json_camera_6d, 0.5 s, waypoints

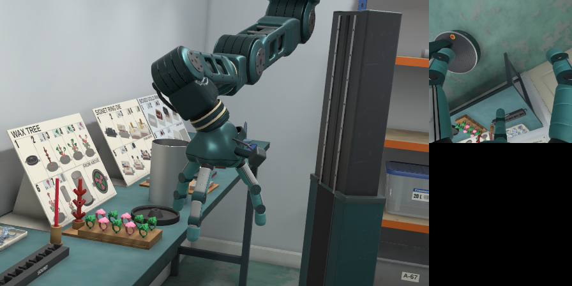R -6 121 965, -8 98 19, -97 -4 -22, 148, tips 0 -84 153, 73 42 153, -73 42 153. Base. Camera 570, 8 -98 -19
{"arm": {"position": [-0.006, 0.121, 0.965], "rotation": [0.212, 0.199, -0.957, -0.974, -0.038, -0.224], "gripper": 0.148, "thumb": [0.000, -0.084, 0.153], "index": [0.073, 0.042, 0.153], "middle": [-0.073, 0.042, 0.153]}, "base": [0.000, 0.000, 0.000]}

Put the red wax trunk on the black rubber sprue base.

{"arm": {"position": [-0.089, 0.126, 1.009], "rotation": [-0.177, 0.254, -0.951, -0.972, -0.195, 0.129], "gripper": 0.119, "thumb": [0.000, -0.069, 0.153], "index": [0.057, 0.033, 0.153], "middle": [-0.056, 0.033, 0.153]}, "base": [0.000, 0.000, 0.000]}
